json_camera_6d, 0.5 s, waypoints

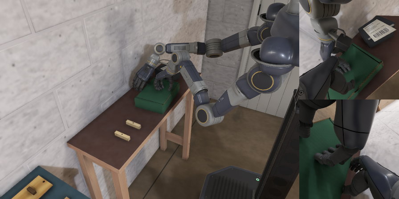R -38 -70 1324, -22 68 69, -52 52 -68, 56, tips 17 10 125, 21 82 125, 4 82 126, -12 83 122, -27 85 109. L 90 -62 1260, 11 84 54, 76 28 -59, 33, tips 16 -27 123, 21 -74 124, 4 -77 124, -12 -77 122, -28 -79 109. Base. Camera 767, -4 -81 -58
{"right": {"position": [-0.038, -0.070, 1.324], "rotation": [0.824, 0.513, -0.240, -0.520, 0.519, -0.678], "gripper": 0.056, "thumb": [0.017, 0.010, 0.125], "index": [0.021, 0.082, 0.125], "middle": [0.004, 0.082, 0.126], "ring": [-0.012, 0.083, 0.122], "little": [-0.027, 0.085, 0.109]}, "left": {"position": [0.090, -0.062, 1.260], "rotation": [0.642, -0.472, 0.604, 0.759, 0.279, -0.589], "gripper": 0.033, "thumb": [0.016, -0.027, 0.123], "index": [0.021, -0.074, 0.124], "middle": [0.004, -0.077, 0.124], "ring": [-0.012, -0.077, 0.122], "little": [-0.028, -0.079, 0.109]}, "base": [0.000, 0.000, 0.000]}

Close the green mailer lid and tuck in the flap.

{"right": {"position": [-0.036, -0.068, 1.325], "rotation": [0.824, 0.513, -0.242, -0.521, 0.516, -0.680], "gripper": 0.056, "thumb": [0.018, 0.012, 0.125], "index": [0.021, 0.083, 0.126], "middle": [0.004, 0.082, 0.126], "ring": [-0.012, 0.083, 0.122], "little": [-0.027, 0.084, 0.109]}, "left": {"position": [0.093, -0.060, 1.261], "rotation": [0.645, -0.470, 0.602, 0.752, 0.254, -0.608], "gripper": 0.059, "thumb": [0.015, -0.012, 0.124], "index": [0.022, -0.088, 0.125], "middle": [0.004, -0.083, 0.125], "ring": [-0.012, -0.082, 0.122], "little": [-0.028, -0.085, 0.109]}, "base": [0.000, 0.000, 0.000]}
